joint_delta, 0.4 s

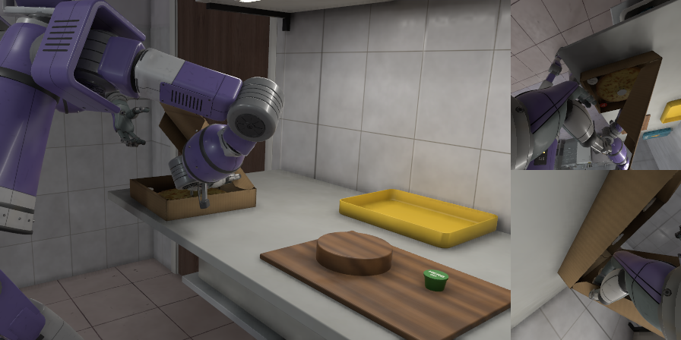R joints 89 67 -117 128 -46 -63 11, 478 -238 94, 91 -42 -1, 39 85 -35, 0, tips 15 40 124, 20 54 127, 5 51 123, -13 48 120. L joints 81 48 -52 92 121 -85 122, 463 82 211, -20 -98 3, 24 -2 97, 83, tips 15 0 125, 21 -97 126, 4 -99 125, -12 -98 122. Torso joints 426. Base. Camera -577 -917 381, 85 49 -21, 51 -86 3

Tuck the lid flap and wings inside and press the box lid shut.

R501499500498504501497500t496519492i500484494m500499499r500500500 L546431490417482479505503t500504499i500500500m500501500r500500500 B500500500
